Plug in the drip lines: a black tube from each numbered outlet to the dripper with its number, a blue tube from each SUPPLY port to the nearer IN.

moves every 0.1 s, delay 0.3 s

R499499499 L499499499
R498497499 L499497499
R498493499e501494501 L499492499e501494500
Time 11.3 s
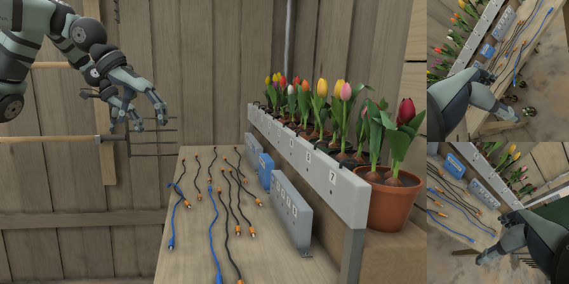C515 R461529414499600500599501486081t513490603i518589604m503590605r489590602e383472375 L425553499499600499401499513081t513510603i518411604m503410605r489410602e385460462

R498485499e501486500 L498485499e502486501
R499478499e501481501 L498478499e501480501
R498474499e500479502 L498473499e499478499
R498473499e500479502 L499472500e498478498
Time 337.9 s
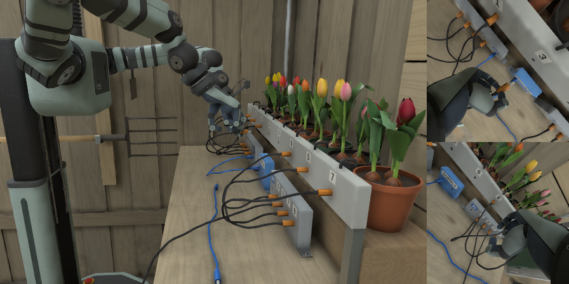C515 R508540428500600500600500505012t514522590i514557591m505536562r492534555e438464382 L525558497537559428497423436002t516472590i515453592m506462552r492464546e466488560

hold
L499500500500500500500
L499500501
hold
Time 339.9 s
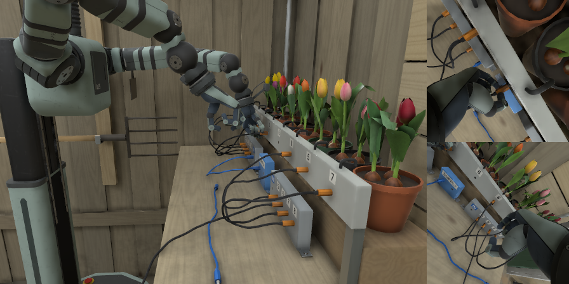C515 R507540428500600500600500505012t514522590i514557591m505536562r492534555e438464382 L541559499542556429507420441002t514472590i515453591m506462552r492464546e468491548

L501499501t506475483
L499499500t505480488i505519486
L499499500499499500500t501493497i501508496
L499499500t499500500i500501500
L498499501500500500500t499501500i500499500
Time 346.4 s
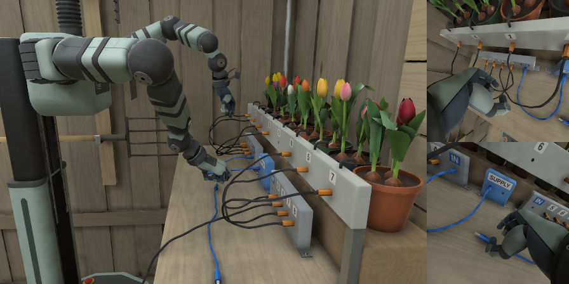C515 R502591473506591540599500485012t514522590i514557591m505536562r492534555e468497407 L512547525490592461453461421013t514478591i514443591m505464563r492466555e459465559

L489493521510515495500
L488493520510515495500
L488493520509515494500
L488493520508515493500
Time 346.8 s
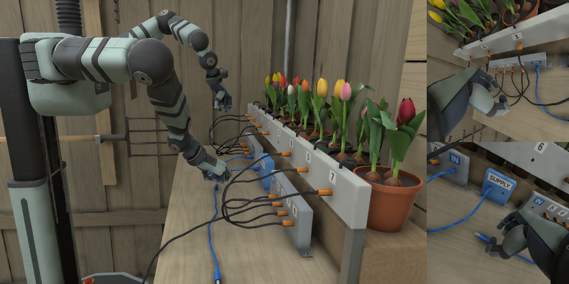C515 R502591473506591540599500485012t514522590i514557591m505536562r492534555e468497407 L508544534489597479433477429013t514478591i514443591m505464563r492466555e455459564

L488493519508514493500
L490494516507512494500
L493496511504508496500e492501514
L496498507502505498500e496503511
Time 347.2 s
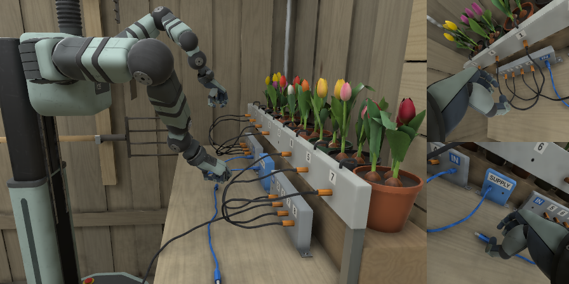C515 R502591473506591540599500485012t514522590i514557591m505536562r492534555e468497407 L503541543495600494417492444013t514478591i514443591m505464563r492466555e449455571

L498499503e499502505
hold
hold
hold
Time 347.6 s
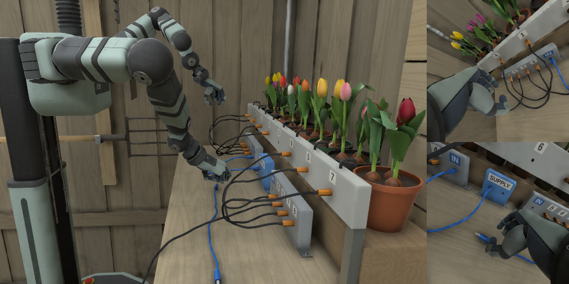C515 R502591473506591540599500485012t514522590i514557591m505536562r492534555e468497407 L501540548500600500411500454013t514478591i514443591m505464563r492466555e444454577

L498499500
hold
hold
R500499499
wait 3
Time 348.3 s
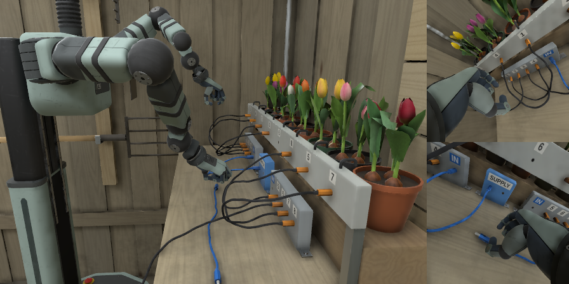C515 R502591473506591540599500485012t514522590i514557591m505536562r492534555e468497407 L501540548500600500411499453013t514478591i514443591m505464563r492466555e444454577

R498507502500499500500
R498514504500497500500
R498515504500497500500
R499513503500498499500
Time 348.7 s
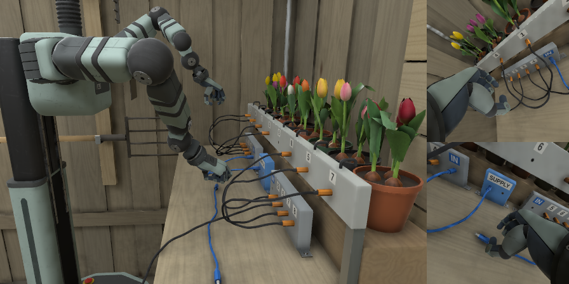C515 R503591473506591540599500486012t514522590i514557591m505536562r492534555e468497406 L501540548500600500412499453013t514478591i514443591m505464563r492466555e444454577

R499511502
R499510501t500501500i500498500
R499507500t500504500i500495500
R499504499
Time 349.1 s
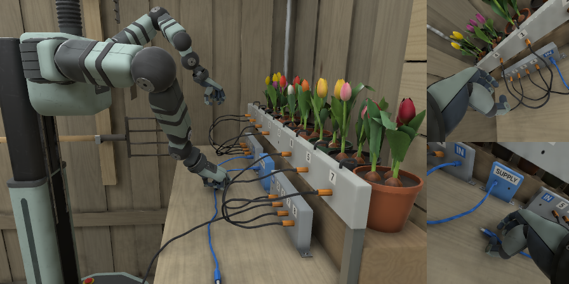C515 R502598475505591540599500489012t514522590i514557591m505536562r492534555e469501409 L501540548500600500412499453013t514478591i514443591m505464563r492466555e444454577

R499502499t500504500i500495500
Ri501495500
Ri501495500
Rt500502500i501495500
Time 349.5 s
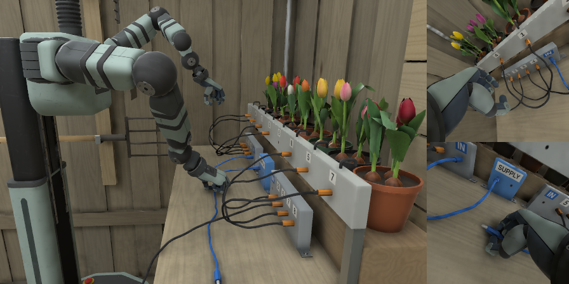C515 R502600475505591541599500489008t515524590i515553592m505536562r492534555e469503410 L501540548500600500412499453013t514478591i514443591m505464563r492466555e444454577

Rt500498500i500499500
Rt500503499i500497498m500500499
Rt500507497i501493496m500500497r500500498
Rt501511496i502491495
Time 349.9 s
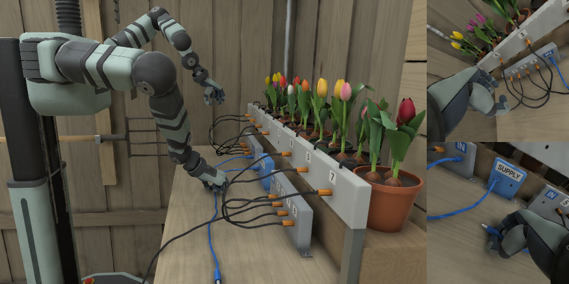C515 R502600475505591541599500489004t515526590i516549592m505536562r492534555e469504410 L501540548500600500412499453013t514478591i514443591m505464563r492466555e444454577

Rm500500497r500500498
Rt500511496i501490495m501500497r500500498
Rr500500498
Rm500500497r500500498
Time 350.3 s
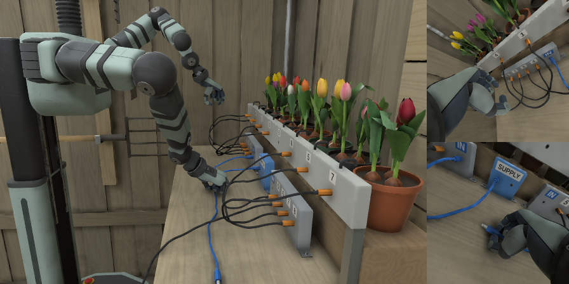C515 R502600475505591541599500489002t515527589i517547591m505536559r492534553e469504410 L501540548500600500412499453013t514478591i514443591m505464563r492466555e444454577

Rt501510496r500500498
R499498499t502516491i503485490m500500498r500500498
R498494500t503524484i505478482m500501498r500501498
R494487504i505479483r500501498
R486481508500498500500t503520489i504481487m500501498r500501498e499492495
